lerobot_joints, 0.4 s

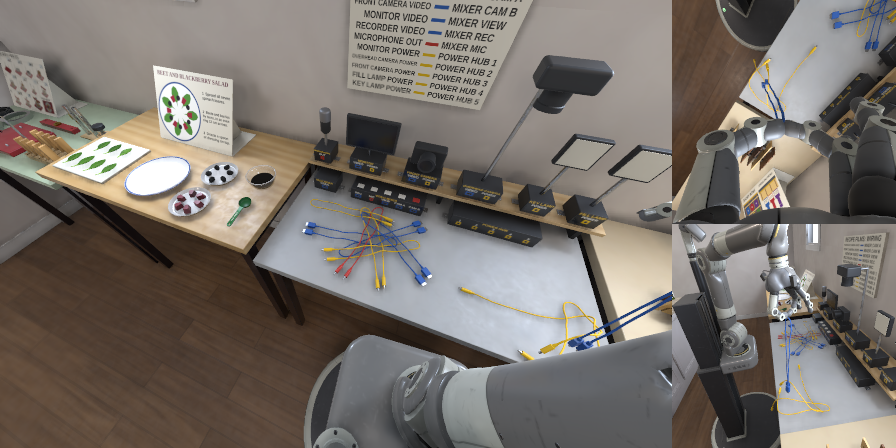R joints 25 -5 -26 89 -36 117 -120, 313 -309 417, 8 5 -100, 87 49 9, 0, tips 0 -10 159, 30 95 176, 0 8 162, -30 95 176. Torso joints 658. Base. Head 16 52. Camera 12 177 700, 59 17 -79, 28 -96 0
{"j1.pos": 25.4, "j2.pos": -5.0, "j3.pos": -26.4, "j4.pos": 88.5, "j5.pos": -36.1, "j6.pos": 117.1, "j7.pos": -120.1, "grip.pos": 0, "thumb_x.pos": 0.0, "thumb_y.pos": -10.0, "thumb_z.pos": 159.4, "index_x.pos": 30.3, "index_y.pos": 94.8, "index_z.pos": 176.0, "middle_x.pos": 0.0, "middle_y.pos": 7.6, "middle_z.pos": 161.9, "ring_x.pos": -30.3, "ring_y.pos": 94.8, "ring_z.pos": 176.0, "t1.pos": 657.9, "forward.pos": 0.0, "left.pos": 0.0, "turn_left.pos": 0.0, "pan.pos": 16.1, "tilt.pos": 51.9}

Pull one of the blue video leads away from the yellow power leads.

{"j1.pos": 21.6, "j2.pos": -5.6, "j3.pos": -21.3, "j4.pos": 90.9, "j5.pos": -34.0, "j6.pos": 113.4, "j7.pos": -109.4, "grip.pos": 0, "thumb_x.pos": 0.0, "thumb_y.pos": 12.4, "thumb_z.pos": 141.2, "index_x.pos": 30.3, "index_y.pos": 94.5, "index_z.pos": 176.2, "middle_x.pos": 0.0, "middle_y.pos": -27.2, "middle_z.pos": 132.7, "ring_x.pos": -30.3, "ring_y.pos": 94.5, "ring_z.pos": 176.2, "t1.pos": 657.9, "forward.pos": 0.1, "left.pos": 0.0, "turn_left.pos": 0.0, "pan.pos": 16.2, "tilt.pos": 51.9}
